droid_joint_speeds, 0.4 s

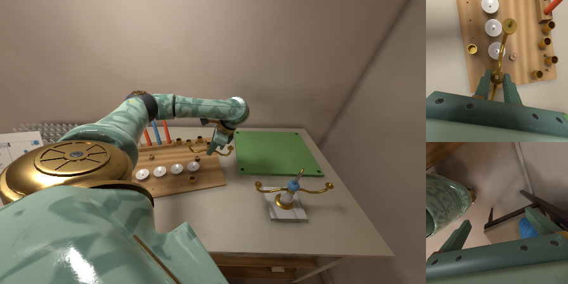R joints -2 8 25 113 139 138 72, 304 -399 772, 0 0 -100, 58 -82 0, 110. L joints 75 63 -78 100 128 -140 41, 405 426 946, -28 32 -91, 75 66 0, 25. Torso joints 346. Base. Head 50 41. Camera 117 65 1390, 48 58 -66, 77 -64 0

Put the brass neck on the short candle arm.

[0.00, 0.01, 0.00, 0.01, 0.00, 0.01, 0.00, 0.00, 0.53, -0.30, -0.43, 0.34, 0.25, -0.13, 0.02, 0.85, -0.003, 0.000, 0.000, 0.000, 0.00, 0.00]
